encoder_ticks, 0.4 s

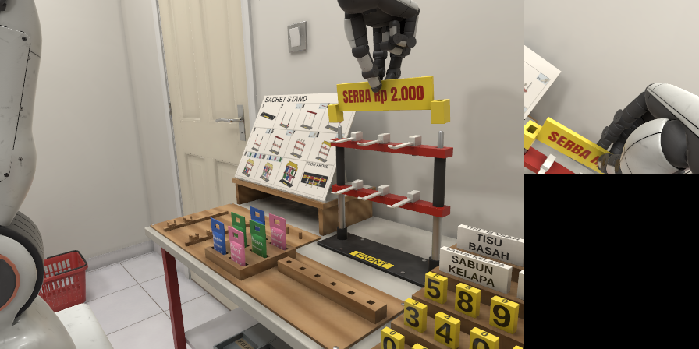R joints 6 9 79 -7 51 -22, 742 -32 376, 20 0 -98, 98 0 20, 1, tips 21 55 177, 34 76 178, 9 78 177, -14 61 79, -31 59 72. Torso joints 382. Base. Camera 89 -515 376, 57 79 -22, 80 -60 -7
2118,2147,2947,1971,2630,1796,1,21,55,177,34,76,178,9,78,177,-14,61,79,-31,59,72,382,0,0,2048

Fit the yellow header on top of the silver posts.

2127,2151,2950,1980,2618,1787,0,24,74,170,32,66,174,8,70,173,-14,61,79,-30,59,72,382,0,0,2048
